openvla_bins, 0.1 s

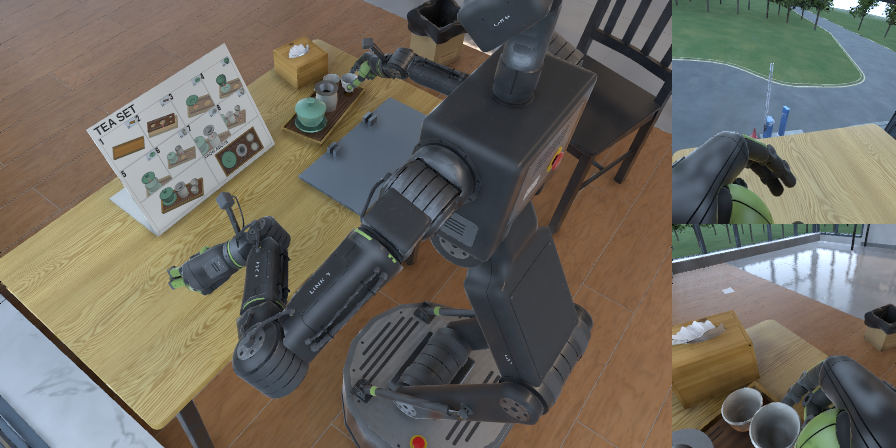R 44 -424 1730, -64 44 63, 7 -78 62, 27, tips 15 18 124, 15 75 125, 6 45 63, -10 42 56, -22 41 51. L -308 86 1207, -54 6 84, 67 -57 47, 31, tips 15 -24 124, 24 -70 125, 6 -70 125, -10 -40 66, -21 -39 60. Base. Camera 1158, 1 -62 -78

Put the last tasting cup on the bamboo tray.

128 130 130 128 128 128 31 128 128 128 128 128 128 128 128 128 128 128 128 128 128 128 128 128 128 128 128 128 82 128 128 128 128 128 128 128 128 128 128 128 128 128 128 128 128 128 128
